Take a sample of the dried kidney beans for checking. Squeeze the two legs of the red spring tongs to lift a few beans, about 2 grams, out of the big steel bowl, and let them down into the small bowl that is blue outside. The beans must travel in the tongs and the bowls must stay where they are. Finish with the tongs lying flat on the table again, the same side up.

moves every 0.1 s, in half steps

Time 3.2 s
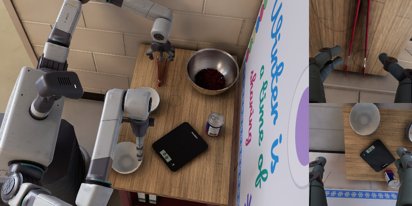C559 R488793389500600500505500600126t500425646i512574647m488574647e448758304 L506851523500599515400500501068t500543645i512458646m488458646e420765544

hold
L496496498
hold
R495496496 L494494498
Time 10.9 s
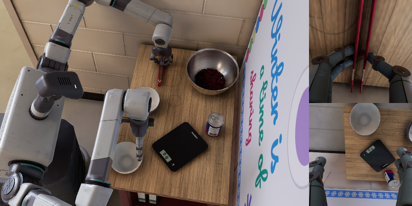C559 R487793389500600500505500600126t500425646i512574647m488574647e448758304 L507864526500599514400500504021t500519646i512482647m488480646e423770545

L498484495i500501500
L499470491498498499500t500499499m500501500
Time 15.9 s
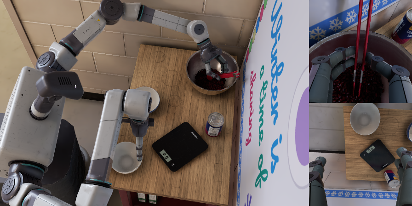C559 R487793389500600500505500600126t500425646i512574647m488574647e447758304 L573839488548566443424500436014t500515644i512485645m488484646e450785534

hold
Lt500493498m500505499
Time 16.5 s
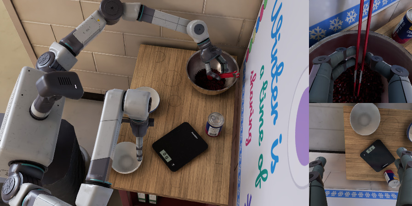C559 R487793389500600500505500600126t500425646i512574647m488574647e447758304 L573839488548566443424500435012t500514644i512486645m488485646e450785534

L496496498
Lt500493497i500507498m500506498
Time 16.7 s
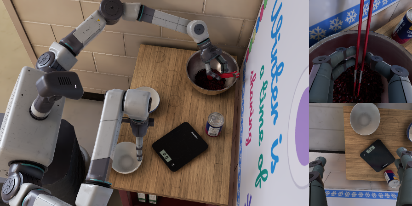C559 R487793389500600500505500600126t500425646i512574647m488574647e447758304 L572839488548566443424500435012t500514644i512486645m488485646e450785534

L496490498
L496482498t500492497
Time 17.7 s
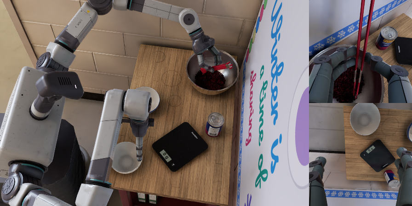C559 R487793389500600500505500600126t500425646i512574647m488574647e447758304 L560815481549566443424500435011t500514644i512487645m488485645e438773538

L426460464
L435470470
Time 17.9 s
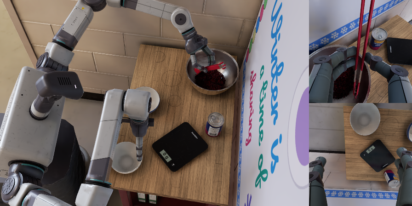C559 R487793389500600500505500600126t500425646i512574647m488574647e448758304 L552811477549566443424500435011t500514644i512487645m488485645e433771541

L451482477
L470488485
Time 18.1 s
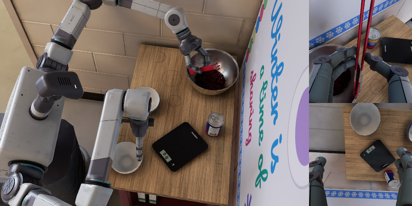C559 R487793389500600500505500600126t500425646i512574647m488574647e448758304 L547809475549566443424500435011t500514644i512487645m488485645e429770543

L484492491
L493494497
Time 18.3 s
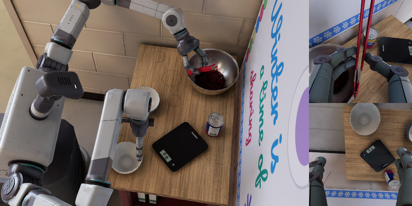C559 R487793389500600500505500600126t500425646i512574647m488574647e448758304 L545809474549566443424500435011t500514644i512487645m488485645e428770543

hold
hold
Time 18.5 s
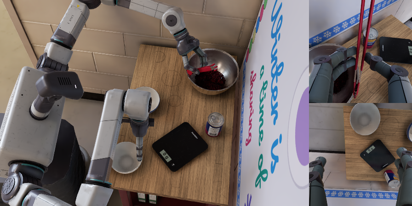C559 R488793389500600500505500600126t500425646i512574647m488574647e448758304 L545809474548566443424500435011t500514644i512487645m488485645e428770543

hold
hold
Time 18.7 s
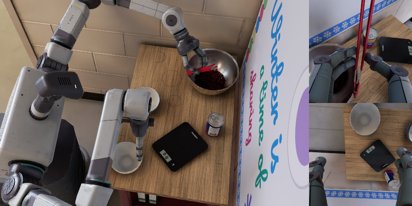C559 R487793389500600500505500600126t500425646i512574647m488574647e448758304 L545809474548566443424500435011t500514644i512487645m488485645e428770543

hold
hold
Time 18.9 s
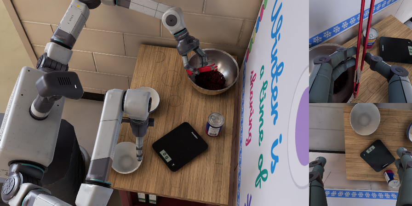C559 R487793389500600500505500600126t500425646i512574647m488574647e448758304 L545809474548566443424500435011t500514644i512487645m488485645e428770543

hold
hold
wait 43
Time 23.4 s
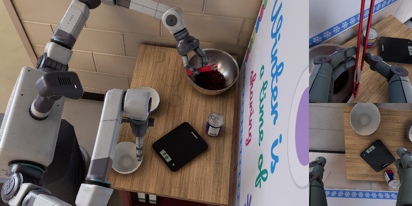C559 R487793389500600500505500600126t500425646i512574647m488574647e448758304 L545809474548566443424500435011t500514644i512487645m488485645e428770543

hold
hold
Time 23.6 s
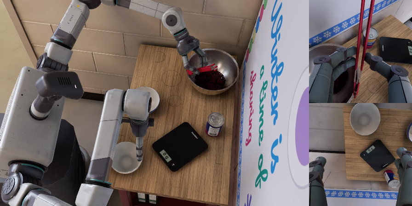C559 R487793389500600500505500600126t500425646i512574647m488574647e448758304 L545809474548566443424500435011t500514644i512487645m488485645e428770543

hold
hold
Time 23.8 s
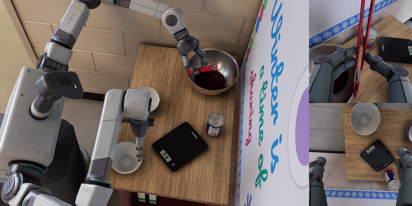C559 R487793389500600500505500600126t500425646i512574647m488574647e448758304 L545809474548566443424500435011t500514644i512487645m488485645e428770543

hold
hold
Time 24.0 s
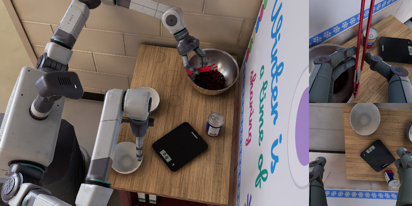C559 R487793389500600500505500600126t500425646i512574647m488574647e448758304 L545809474548566443424500435011t500514644i512487645m488485645e428770543

hold
hold
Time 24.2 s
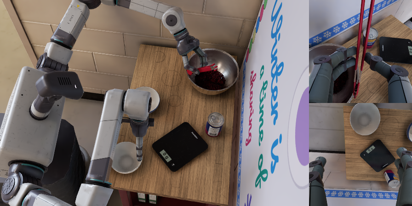C559 R487793389500600500505500600126t500425646i512574647m488574647e448758304 L545809474548566443424500435011t500514644i512487645m488485645e428770543

hold
hold
Li500507498
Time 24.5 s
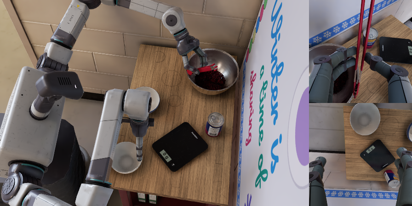C559 R487793389500600500505500600126t500425646i512574647m488574647e448758304 L545809474548566443424500435011t500514644i512487645m488485645e428770543

hold
hold
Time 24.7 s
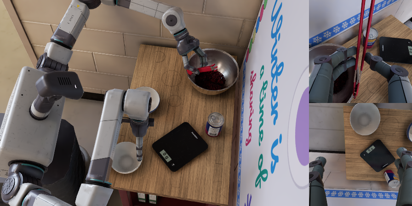C559 R487793389500600500505500600126t500425646i512574647m488574647e448758304 L545809474548566443424500435011t500514644i512487646m488485645e428770543

hold
hold
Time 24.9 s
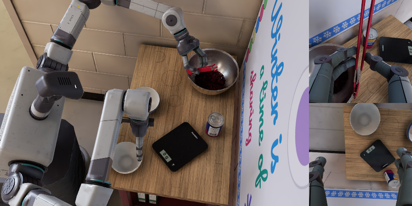C559 R487793389500600500505500600126t500425646i512574647m488574647e448758304 L545809474548566443424500435011t500514644i512487646m488485645e428770543

hold
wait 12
Lt500493498i500508497
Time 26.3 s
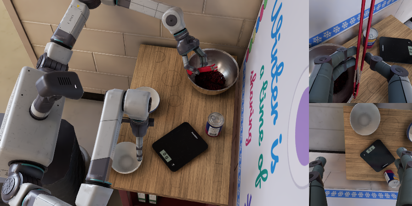C559 R487793389500600500505500600126t500425646i512574647m488574647e448758304 L545809474548566443424500435011t500514644i512487646m488485645e428770543

hold
hold
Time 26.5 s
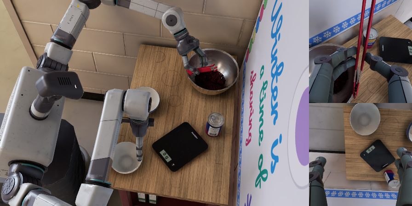C559 R487793389500600500505500600126t500425646i512574647m488574647e448758304 L545809474548566443424500435011t500514645i512488646m488485645e428770543

hold
hold
hold
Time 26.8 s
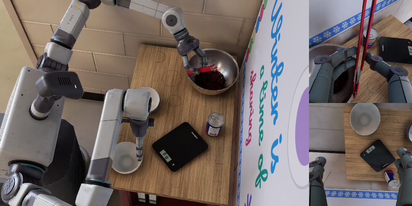C559 R487793389500600500505500600126t500425646i512574647m488574647e448758304 L545809474548566443424500435011t500514645i512488646m488485645e428770543

Lt500491497m500506499
hold
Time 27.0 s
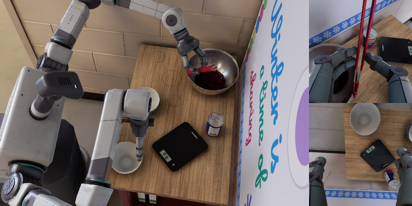C559 R487793389500600500505500600126t500425646i512574647m488574647e448758304 L545809474548566443424500435011t500514645i512488646m488486646e428770543

hold
hold
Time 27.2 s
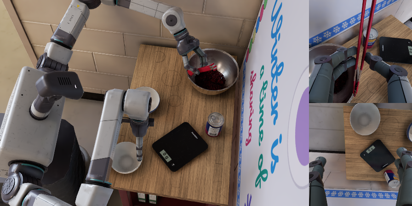C559 R487793389500600500505500600126t500425646i512574647m488574647e448758304 L545809474548566443424500435010t500514645i512488646m488486646e428770543

hold
hold
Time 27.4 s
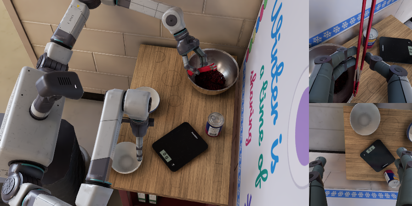C559 R487793389500600500505500600126t500425646i512574647m488574647e448758304 L545809474548566443424500435010t500514645i512488646m488486646e428770543

hold
hold
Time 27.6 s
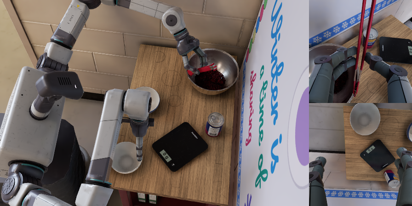C559 R487793389500600500505500600126t500425646i512574647m488574647e448758304 L545809474548566443424500435010t500514645i512488646m488486646e428770543

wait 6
Li500508497m500507497
hold
